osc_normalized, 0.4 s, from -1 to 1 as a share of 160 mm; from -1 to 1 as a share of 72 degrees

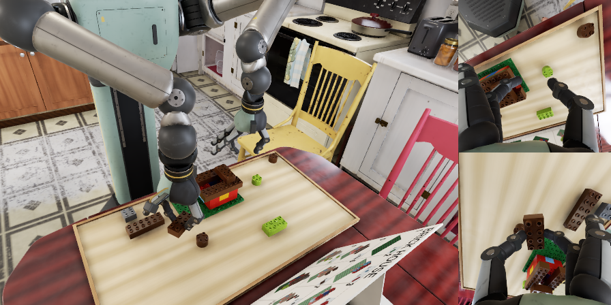R 619 -91 857, 1 -1 -100, -89 -46 0, 25, tips 0 -22 145, 23 86 141, 0 21 146, -23 86 141. L 493 190 889, -6 4 -100, 47 88 1, 43, tips 0 31 145, 23 -99 132, 0 -29 147, -23 -101 131. Base. Camera 1050 -279 1411, -65 47 -60, 55 83 7

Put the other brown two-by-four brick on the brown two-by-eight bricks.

[-0.279, 0.346, 0.138, -0.001, 0.007, 0.470, 0.84, 0.000, 0.000, 0.000, 0.000, -0.037, 0.018, 0.000, -0.006, 0.000, 0.000, -0.020, 0.006, -0.082, 0.398, -0.051, 0.044, 0.046, -0.390, 0.32, 0.000, 0.000, 0.000, 0.000, 0.000, 0.000, 0.000, 0.000, 0.000, 0.000, 0.000, 0.000, 0.000, 0.000, 0.000]
